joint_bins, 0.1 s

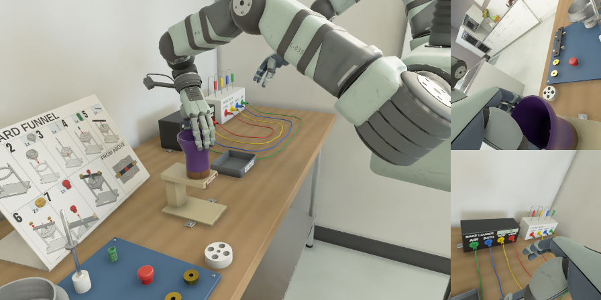R joints 161 12 13 122 25 6 49, 541 -209 1072, 35 36 -86, 72 -70 0, 72, tips 13 -3 105, 20 81 106, 5 82 105, -9 34 56. L joints 125 -8 -4 62 -48 -100 -156, 499 168 1011, 0 0 -100, 88 -47 0, 81, tips 12 11 103, 18 -87 105, 3 -88 105, -10 -86 102. Torso joints 714. Base. Camera 23 684 1289, 55 -73 -40, -81 -59 -3

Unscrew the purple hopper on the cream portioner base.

128 128 128 128 128 128 128 226 128 128 128 128 128 128 128 128 128 128 128 128 128 128 128 128 128 128 128 211 128 126 127 128 131 128 128 129 127 128 128 128 128 128 128 128
